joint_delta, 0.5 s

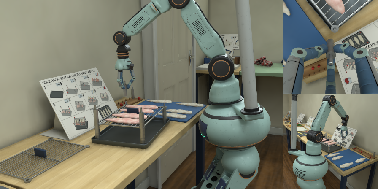R joints 18 18 102 3 53 -17, 446 -141 179, 0 0 -100, 100 -5 0, 14, tips 0 -15 145, 14 7 145, -12 7 145. Torso joints 286. Base. Camera 388 1421 495, -2 -97 -23, -100 3 -4

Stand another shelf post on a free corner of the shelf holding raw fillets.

R471489506501506529486t500513493i482490489m515490490 B500500500
